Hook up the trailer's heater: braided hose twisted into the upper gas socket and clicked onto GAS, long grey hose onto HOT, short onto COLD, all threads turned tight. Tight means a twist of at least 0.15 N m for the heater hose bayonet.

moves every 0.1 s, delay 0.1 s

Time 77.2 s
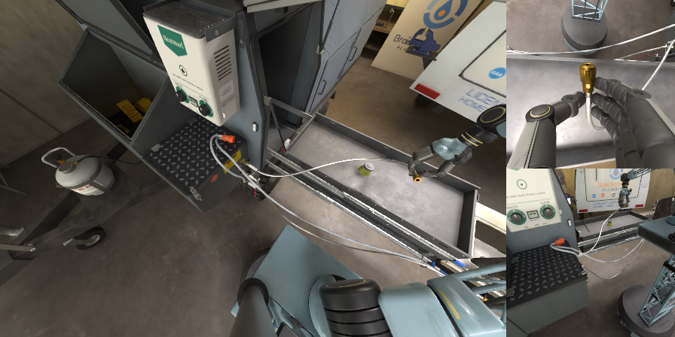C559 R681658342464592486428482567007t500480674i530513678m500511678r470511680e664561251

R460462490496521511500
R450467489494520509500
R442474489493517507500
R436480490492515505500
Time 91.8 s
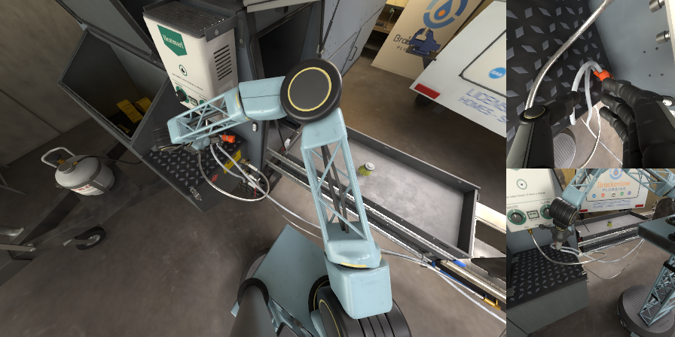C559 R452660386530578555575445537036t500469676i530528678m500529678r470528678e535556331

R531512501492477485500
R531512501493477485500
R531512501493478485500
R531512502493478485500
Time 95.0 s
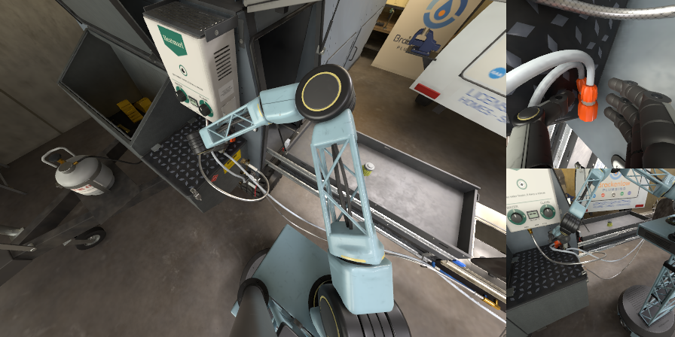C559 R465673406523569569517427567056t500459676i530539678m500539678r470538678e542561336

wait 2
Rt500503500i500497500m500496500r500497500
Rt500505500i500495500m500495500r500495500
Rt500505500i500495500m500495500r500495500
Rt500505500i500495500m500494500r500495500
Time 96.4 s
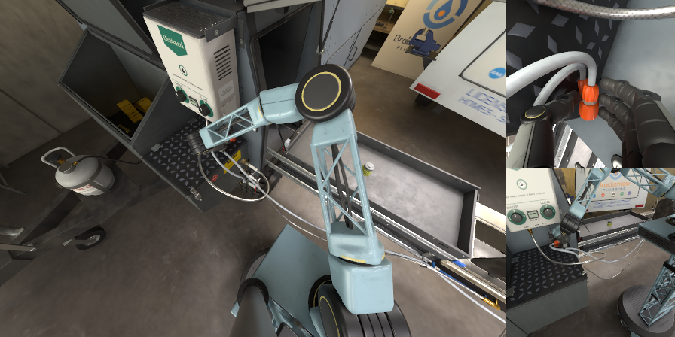C559 R465673406523569569517427567029t500471676i530524678m500523679r470524678e542561336

Ri500495500r500501500
Ri500495500
Ri500495500
Ri500495500
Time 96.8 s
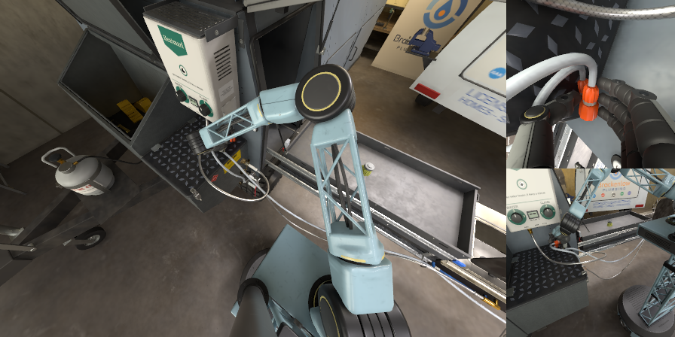C559 R465673406523569569517427566028t500470676i530519678m500522679r470524678e542561336

Rt500499501i500494500
Ri500494500
Ri500494500
Ri500494500
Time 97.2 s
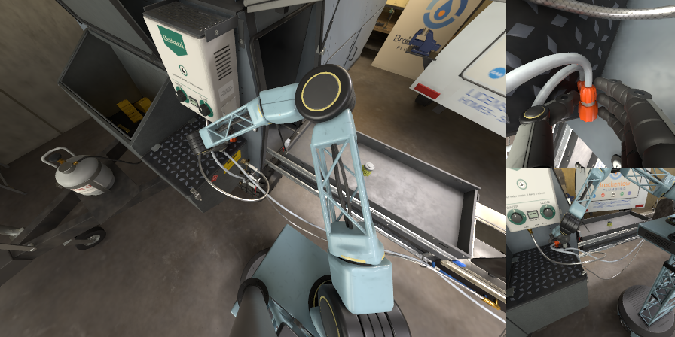C559 R465673406523569569517427566029t500469676i530513679m500522679r470525678e542561336

Ri500493500
Rt500504499i500498499m500497499r500498499
Rt500510497i500496497m500494498r500495498
Rt500515495i500494496m500492497r500492498
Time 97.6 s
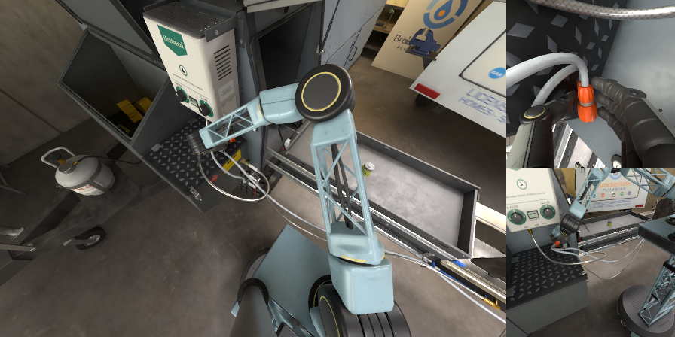C559 R465673406523569569517427566029t500469676i530508679m500521678r470524678e542561336

R497499499500497500500t500516495i500492496m500493498r500492498
R491498496498492499500t500514496
R485497493496487499500e509498500
R480498493494485500500m500494498
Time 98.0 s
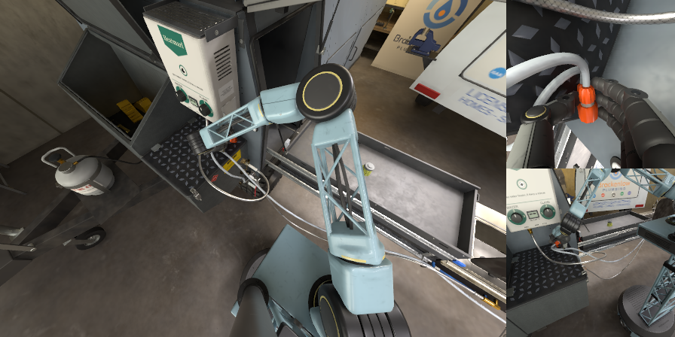C559 R463672406520569569514428568022t500473675i530508678m500518677r470523678e542560335

R479500495492484501500
R478501497491484501500
R479501495491484500500
R480502493491485500500
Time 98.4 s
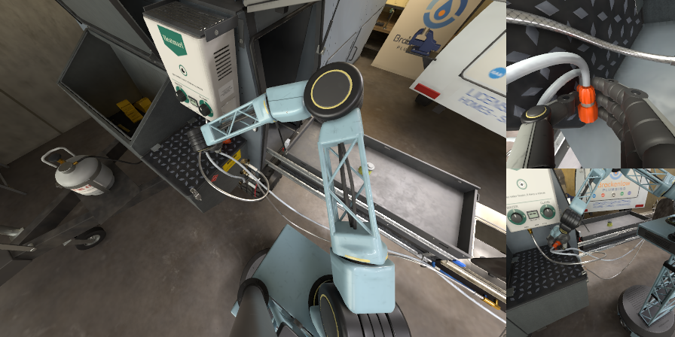C559 R454672404506576565498435576021t500473675i530509678m500518677r470523678e546560336

R480503492491485499500
R480504492490484499500
R482505492491486499500
R486505493492489499500
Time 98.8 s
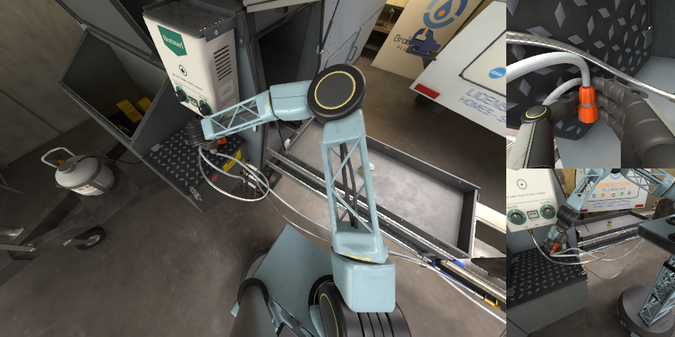C559 R446674401494584555480445581021t500473675i530509678m500518677r470523678e549563337

R489507495493492499500
R492509497493494499500
R495508499495496499500
R499504499t500508498i500495499m500496500r500495500
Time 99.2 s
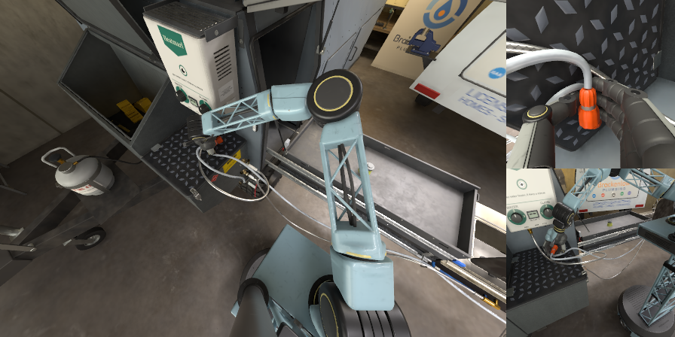C559 R441677399489589545468454583011t500480673i530504676m500514676r470518676e549567339

Rt500502500i500498500m500499500r500497500
Rt500500501i500499501m500499501
Rt500497502i500500501m500501501r500498500
Rt500496502i500500501
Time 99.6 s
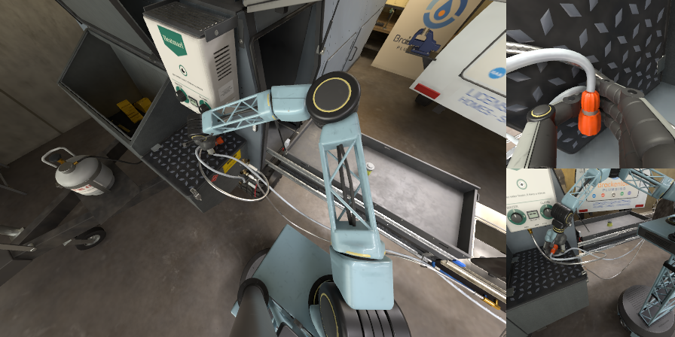C559 R441677398489590543466456583003t500484672i530501676m500511676r470517677e549568340

hold
Rt500498501
hold
hold
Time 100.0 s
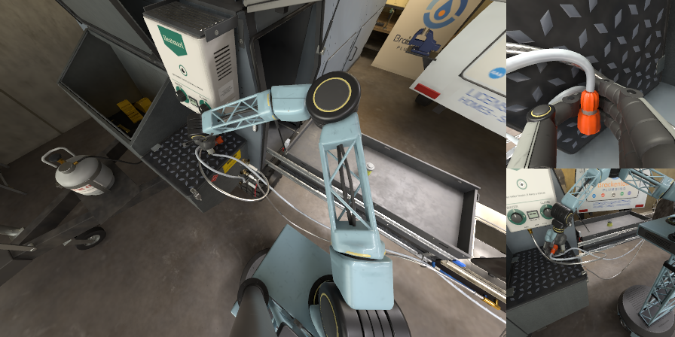C559 R440677398489590543466456583006t500483674i530501677m500512677r470517677e549568340

hold
R500494500502500497500
R500486500504500495500
R497482499505498494500i500499500r500498500
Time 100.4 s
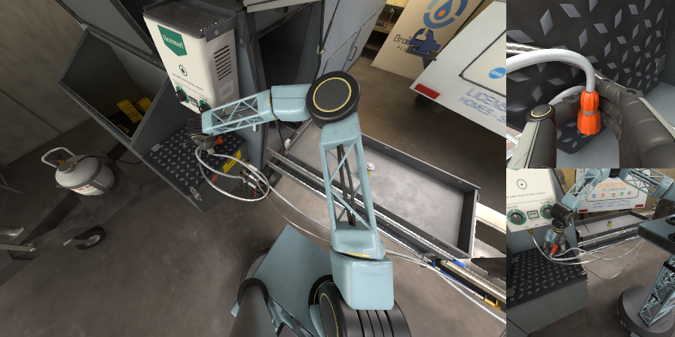C559 R441677398490590543465456583006t500482674i530501677m500512677r470517677e549567339

R497483498505498495500t500501500m500499500
R498489499503498497500t500502499i500498500r500498500
Rt500503499m500498500
Rt500504499i500498499m500498500r500498500
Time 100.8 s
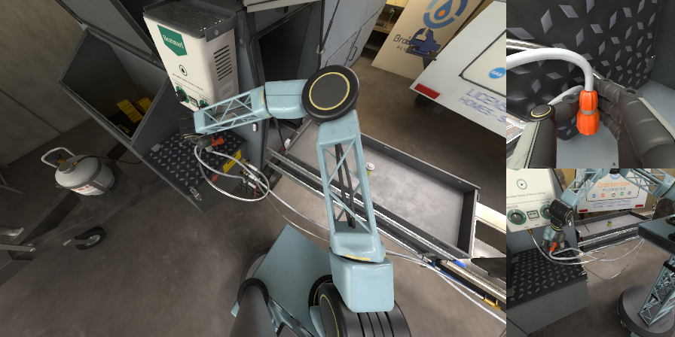C559 R440670398494587548460454579005t500482674i530500677m500511677r470514677e545562337

R499500500t500504499i500498499m500498500r500498500
hold
Rt500501500i500500501
R501499500
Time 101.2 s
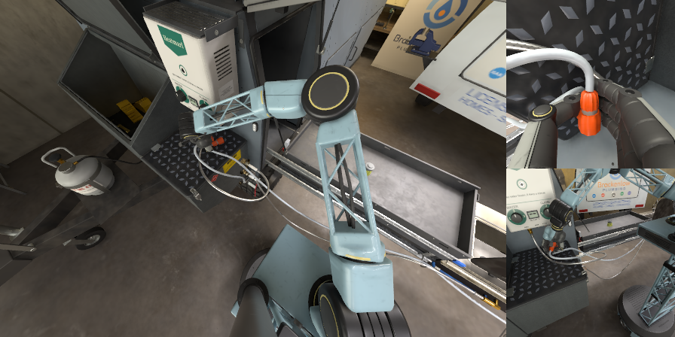C559 R439670398494587548460454579001t500485673i530499676m500509677r470512677e545563337

Rm500499500
Rt500501500i500499499r500499500
hold
R499500499500499500500t500502500m500499500
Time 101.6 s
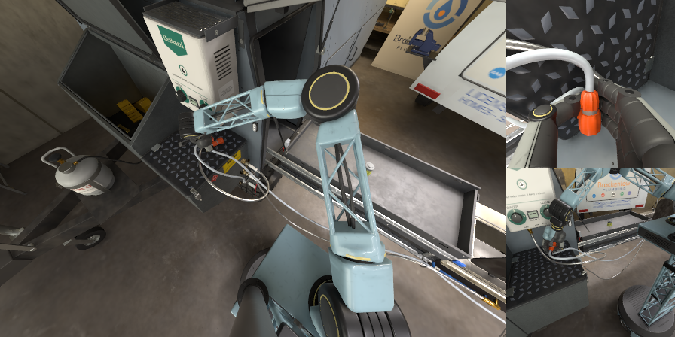C559 R439670398495587548460454579000t500485673i530499677m500508677r470512677e545563337

R494499496499493500500r500499500
R489499492498487500500m500499500
R486499490496483501500t500501500e512509506
R486501489495482501500e513513508
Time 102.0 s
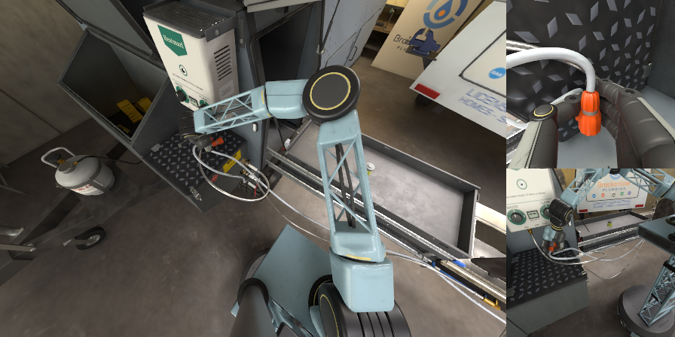C559 R436670396489588546451455575000t500486674i530499677m500508677r470511677e547564338

R487504488494482501500e513516509
R489507488493483500500
R492511489493486500500t500502500m500498500r500499500
R496513493494490499500t500504498i500498499m500497499r500498499
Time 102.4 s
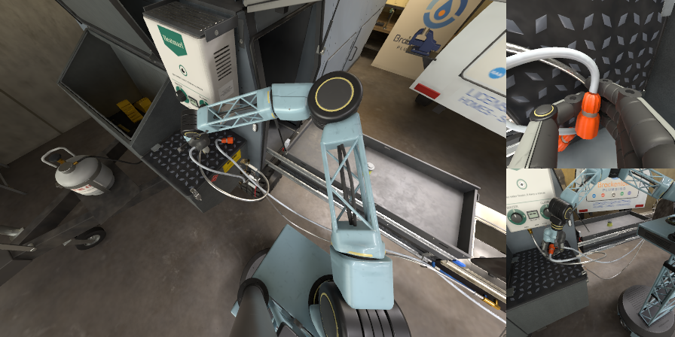C559 R431672391479592534434461564000t500486674i530499677m500508677r470511677e551571341

R498515495495494499500t500505498
R499513497496496499500t500502499i500499500m500498499r500499500
R501509498t500501500i500501500m500499500r500500501
hold
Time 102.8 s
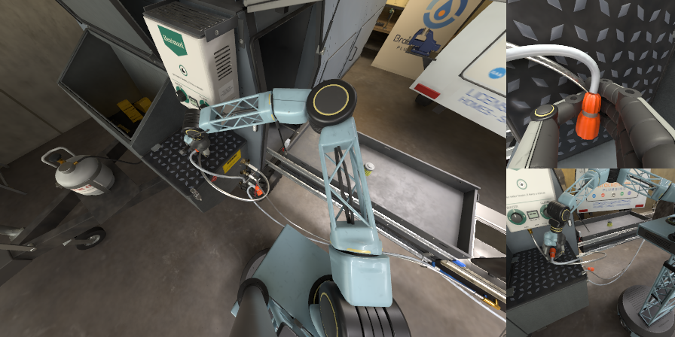C559 R430678389478594526429466561000t500487673i530499677m500507677r470509676e551576343

hold
Rt500501500i500499500
R500500500
hold
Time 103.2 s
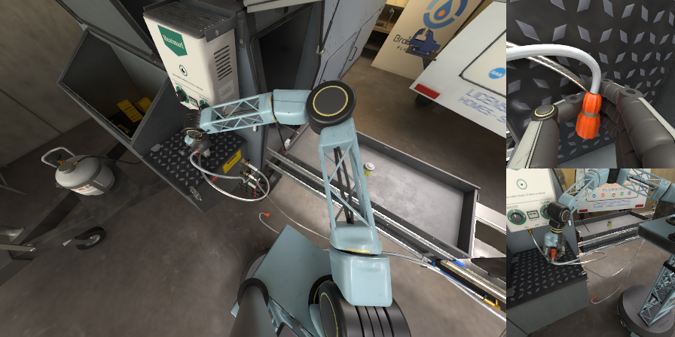C559 R430678389478594526429466561000t500487674i530500677m500508677r470510677e551576343

Rt500499500i500502500m500501500r500502500
Rt500491501i500514502m500510501r500510501
Rt500481502i500529502m500520501r500521501
Rt500478502i500531501m500523501r500523501
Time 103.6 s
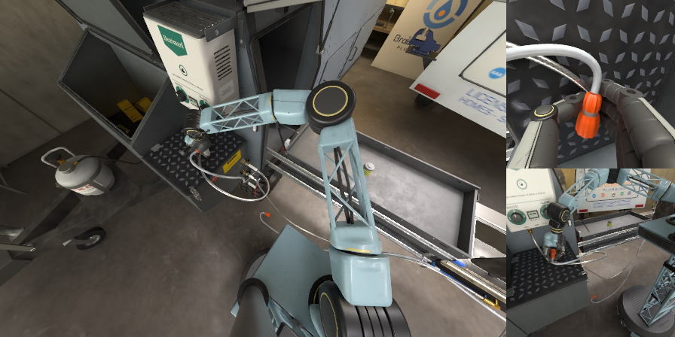C559 R430678389478594526429466561007t500482675i530507678m500513678r470515678e551576343

Ri500522500m500519500
Rt500485501
R501501499t500486501
Rt500486501
